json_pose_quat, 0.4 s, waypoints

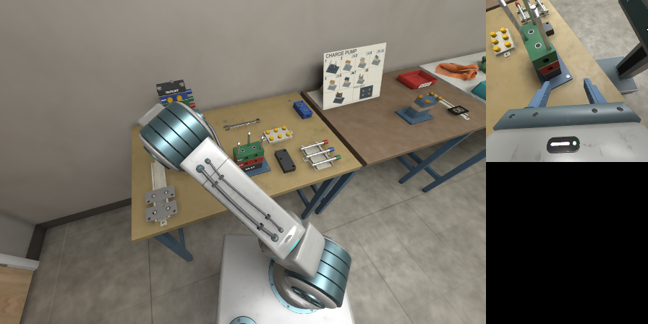R 444 280 130, -3 -72 -70, -100 5 0, 66. Base. Camera -3 153 733, 59 2 -80, 3 -100 0
{"arm": {"position": [0.444, 0.280, 0.130], "rotation": [0.282, 0.635, -0.667, 0.269], "gripper": 0.066}, "base": [0.000, 0.000, 0.000]}

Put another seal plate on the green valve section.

{"arm": {"position": [0.417, 0.327, 0.119], "rotation": [0.342, 0.437, -0.812, 0.182]}}
